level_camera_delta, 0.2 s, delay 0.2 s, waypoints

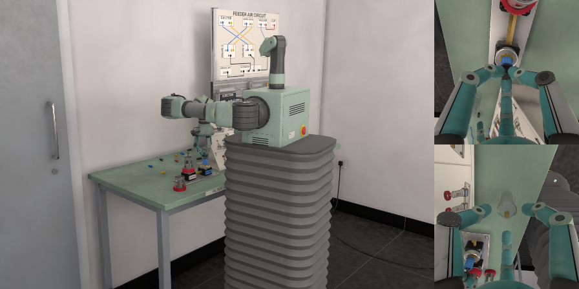R 131 529 2056, 0 100 0, 43 0 -90, 53, tips 0 -34 147, 30 17 147, -30 17 147. L -62 513 1970, 0 100 0, -100 0 7, 7, tips 0 11 146, 11 -6 146, -10 -6 146. Base. Camera 632, 0 23 97, 100 0 0

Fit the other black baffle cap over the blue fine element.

R501500500499500500501t500500500i500500500m500500500 L500511501500500500519t503477485i466517470m532517474 B500500500
